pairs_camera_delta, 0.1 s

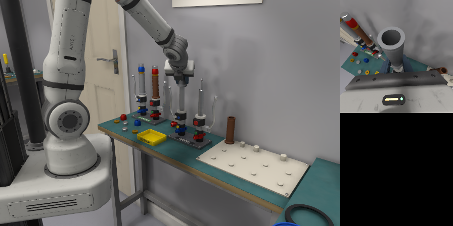R 53 -137 1059, 15 39 91, 98 7 -19, 31. Camera 499, 0 -94 -35

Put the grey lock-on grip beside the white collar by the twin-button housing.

position x=+0 y=+24 z=+9 grip=-9
